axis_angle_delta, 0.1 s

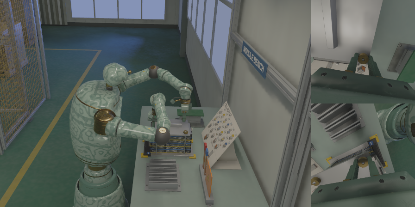R 387 -28 183, -1 -1 -100, -96 27 0, 27. L 575 125 183, 0 0 -100, 13 99 0, 29. Base. Camera 288 -1688 1155, 5 90 -43, 100 -4 2

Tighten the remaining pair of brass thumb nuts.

right position: 0.0 0.1 0.2; rotation: 0.10 -0.05 0.99 0.3; gripper: 0.0
left position: -0.1 0.0 0.3; rotation: -0.25 0.10 0.96 0.2; gripper: 0.0
base: 0.0 0.0 0.0
